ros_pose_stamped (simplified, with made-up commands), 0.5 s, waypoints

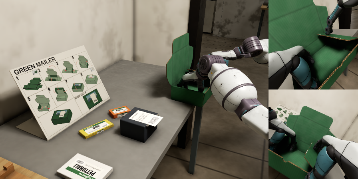R 727 -98 96, 35 16 -92, 93 0 36, 105, tips 21 -5 153, 30 121 154, 6 120 155. L 769 60 25, -3 -16 -99, -93 37 -3, 64, tips 21 -16 153, 30 -100 155, 6 -101 154. Base. Camera 482 1243 596, 42 -80 -42, -88 -47 0
right_pose: {position: {x: 0.7265, y: -0.0977, z: 0.0960}, orientation: {x: 0.682, y: 0.704, z: 0.184, w: 0.071}}
right_gripper: {position: 0.1050}
right_thumb: {thumb_x: 0.0210, thumb_y: -0.0051, thumb_z: 0.1531}
right_index: {index_x: 0.0295, index_y: 0.1206, index_z: 0.1542}
right_middle: {middle_x: 0.0060, middle_y: 0.1200, middle_z: 0.1545}
left_pose: {position: {x: 0.7691, y: 0.0604, z: 0.0246}, orientation: {x: 0.558, y: -0.826, z: 0.058, w: 0.056}}
left_gripper: {position: 0.0643}
left_thumb: {thumb_x: 0.0211, thumb_y: -0.0157, thumb_z: 0.1534}
left_index: {index_x: 0.0299, index_y: -0.1002, index_z: 0.1546}
left_middle: {middle_x: 0.0056, middle_y: -0.1006, middle_z: 0.1544}
base: {forward: 0.0000, left: 0.0000, turn_left: 0.000}

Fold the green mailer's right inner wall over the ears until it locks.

right_pose: {position: {x: 0.7219, y: -0.0889, z: 0.0760}, orientation: {x: 0.539, y: 0.841, z: 0.044, w: 0.011}}
right_gripper: {position: 0.0934}
right_thumb: {thumb_x: 0.0211, thumb_y: 0.0013, thumb_z: 0.1532}
right_index: {index_x: 0.0298, index_y: 0.1127, index_z: 0.1543}
right_middle: {middle_x: 0.0060, middle_y: 0.1151, middle_z: 0.1545}
left_pose: {position: {x: 0.7689, y: 0.0609, z: 0.0088}, orientation: {x: 0.558, y: -0.826, z: 0.063, w: 0.059}}
left_gripper: {position: 0.0667}
left_thumb: {thumb_x: 0.0185, thumb_y: -0.0155, thumb_z: 0.1525}
left_index: {index_x: 0.0299, index_y: -0.1003, index_z: 0.1546}
left_middle: {middle_x: 0.0057, middle_y: -0.1060, middle_z: 0.1563}
